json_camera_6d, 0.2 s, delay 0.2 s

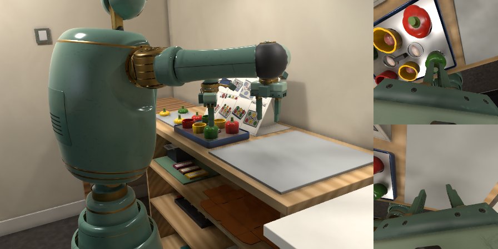R 277 -25 1171, 5 96 27, 81 12 -57, 51. L 95 -9 1324, 5 96 28, -12 28 -95, 11. Base. Camera 1244, -6 -96 -27
{"right": {"position": [0.277, -0.025, 1.171], "rotation": [0.584, -0.248, 0.773, 0.810, 0.119, -0.574], "gripper": 0.051}, "left": {"position": [0.095, -0.009, 1.324], "rotation": [0.992, -0.017, -0.129, -0.119, 0.280, -0.952], "gripper": 0.011}, "base": [0.000, 0.000, 0.000]}

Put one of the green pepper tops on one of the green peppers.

{"right": {"position": [0.277, -0.025, 1.171], "rotation": [0.584, -0.247, 0.773, 0.810, 0.119, -0.574], "gripper": 0.051}, "left": {"position": [0.095, -0.007, 1.324], "rotation": [0.992, -0.014, -0.127, -0.117, 0.286, -0.951], "gripper": 0.026}, "base": [0.000, 0.000, 0.000]}
